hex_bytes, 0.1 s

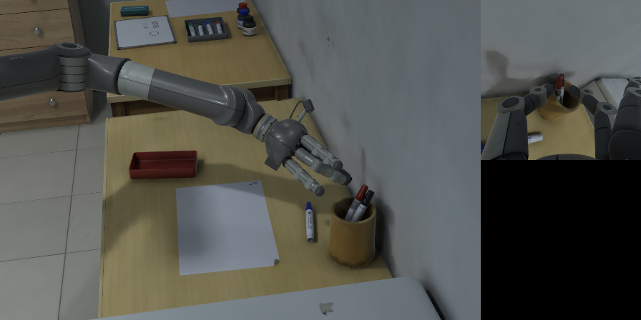R 176 793 1197, 80 39 -45, -24 -48 -84, 28, tips 0 -26 176, 30 122 159, 0 25 178, -30 125 157. Camera 956, -2 53 85, 100 4 0

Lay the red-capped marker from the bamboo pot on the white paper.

7F87F180F7EE7EF867D03800800800800800800800800800800800800
